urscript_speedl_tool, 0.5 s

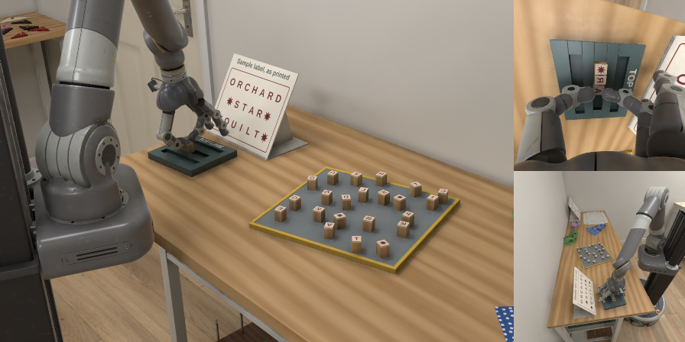R -210 705 1642, 8 99 8, 70 -12 70, 11, tips 0 -19 158, 30 99 175, 0 15 160, -30 95 176. Base. Camera 748, -2 44 90, 100 5 0

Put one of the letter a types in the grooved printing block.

speedl(in_tool([0.001, 0.006, 0.010, 0.17, 0.00, 0.00]), a=5)
rq_move(255)
set_thumb([0.000, -0.003, 0.002])
set_index([0.000, 0.000, 0.000])
set_middle([0.000, 0.001, 0.001])
set_ring([0.000, 0.000, 0.000])
set_base([0.000, 0.000, 0.000])
